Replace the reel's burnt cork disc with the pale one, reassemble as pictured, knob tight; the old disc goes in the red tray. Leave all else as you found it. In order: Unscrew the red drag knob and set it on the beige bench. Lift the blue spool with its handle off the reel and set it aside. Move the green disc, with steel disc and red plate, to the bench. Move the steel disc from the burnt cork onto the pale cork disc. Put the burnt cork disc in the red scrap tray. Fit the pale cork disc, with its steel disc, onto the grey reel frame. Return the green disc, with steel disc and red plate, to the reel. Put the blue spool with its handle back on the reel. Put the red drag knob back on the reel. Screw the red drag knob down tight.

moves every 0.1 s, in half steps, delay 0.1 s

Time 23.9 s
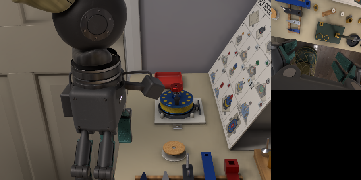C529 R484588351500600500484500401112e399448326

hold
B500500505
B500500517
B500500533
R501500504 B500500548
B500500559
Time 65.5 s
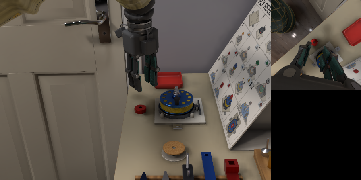C529 R500611466500600501588500548034e478510356

R551492494500536500500
R553498494500536500500
R555500493500536500500e502508507
R555502493500534500500e504512506
R551502494499534497500e502508507
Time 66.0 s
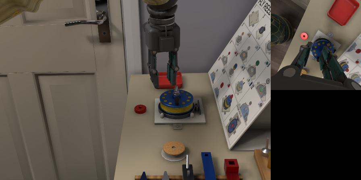C529 R514610465499600500599501516034e478510357

R537508496499530497500
R522516497500524500500
R511518499500516500500
hold
hold
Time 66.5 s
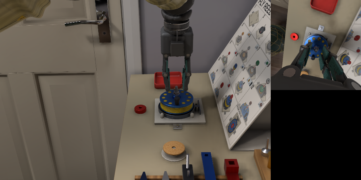C529 R521613464499600500600501494034e478512359

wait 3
R500500500
hold
hold
R500510500
R500522500
R500532500
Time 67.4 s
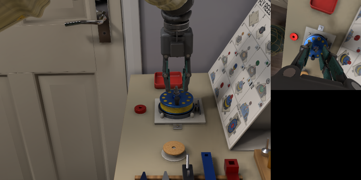C529 R521614464500600500600500494034e478512359

R500534500
R498528499
R498518499
R500508500
hold
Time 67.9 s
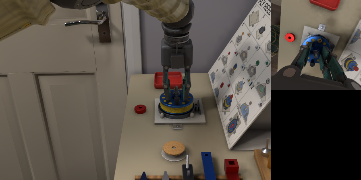C529 R521621463500600500600500494034e480515361

R500504500500500500490
R500504500500500500490
R500504500500500500490
R500504500500500500491
hold
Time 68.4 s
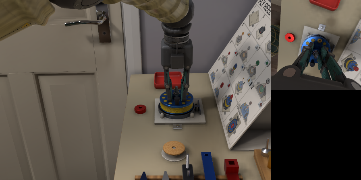C529 R521621463500600500600500494024e480515361

hold
hold
R500504500500500500491
hold
hold
R500486500e500498494
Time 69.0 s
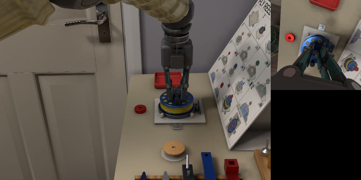C529 R521621463500600500600500494021e480515361

R500470500e497490491
R500454500e492480491
R497448501e492476493
R497448501e490474492
R500450500e490476492
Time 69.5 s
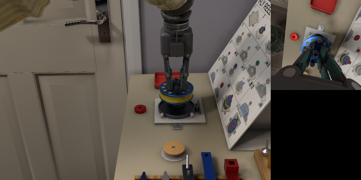C529 R521612464500600500600500494021e478512359

R501450498e491478490
R496452494e491476489
R485466482e491476476
R471480467e490474461
R455490447e488470441
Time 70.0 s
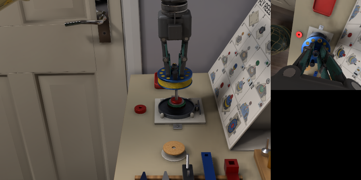C529 R519601461500600500600500494021e476505355

R441496430e486464428
R436500421e484466421
R436508421e484472423
R441530430e488484437
R450552441e496500454
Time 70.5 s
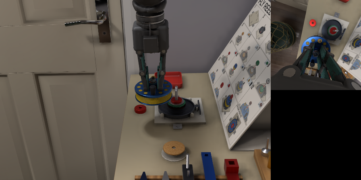C529 R503601441501600501600499494021e472497336

R468576462e510520482
R485588482e520532504
R496582494e520534515
R500562500e516528516
R498538499e511518510
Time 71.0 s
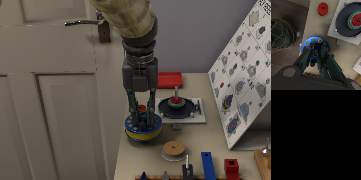C529 R497622434499600500600501494021e474502333

R498522499e506510506
hold
R499502502
hold
hold
R500502500501500498510
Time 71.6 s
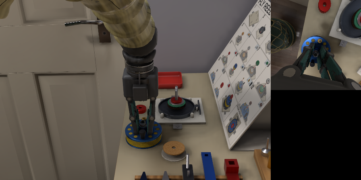C529 R497626434500600500600500494021e476504334

R500502500501500498508
hold
hold
hold
hold
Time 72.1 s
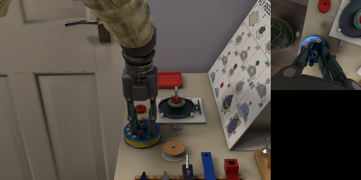C529 R497626434500600500600500494029e476504334

R500498500
R500482500
R501460503
R506438508e487478489
R513430517500500500527e489482494
R528444535
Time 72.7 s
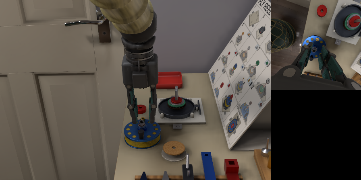C529 R498616435501600500600499494029e474501333

R542466552
R555484569
R560496577e518534572
R561500575e518540572
R559502570e514538570
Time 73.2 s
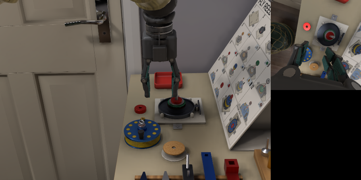C529 R511610452500600500600500494056e476503345

R546508558
R532518542
R520526522
R510530508
R504520501
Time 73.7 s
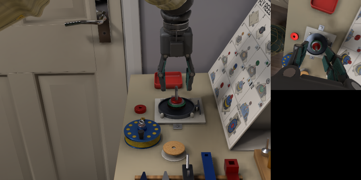C529 R521614463500600500600500494056e478512359

R499506502
hold
hold
hold
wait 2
R498512499
